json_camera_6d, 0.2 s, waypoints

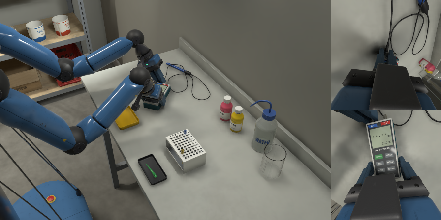R -47 -42 1401, 19 34 92, 94 21 -28, 74. L -20 -128 1498, 47 76 45, 81 -17 -56, 13. Camera 912, -3 -75 -66
{"right": {"position": [-0.047, -0.042, 1.401], "rotation": [0.290, -0.916, 0.277, 0.937, 0.213, -0.276], "gripper": 0.074}, "left": {"position": [-0.020, -0.128, 1.498], "rotation": [0.350, -0.626, 0.697, 0.809, -0.174, -0.562], "gripper": 0.013}}

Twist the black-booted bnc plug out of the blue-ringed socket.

{"right": {"position": [-0.046, -0.041, 1.402], "rotation": [0.294, -0.915, 0.277, 0.938, 0.219, -0.269], "gripper": 0.064}, "left": {"position": [-0.018, -0.128, 1.498], "rotation": [0.350, -0.625, 0.698, 0.883, -0.028, -0.468], "gripper": 0.000}}
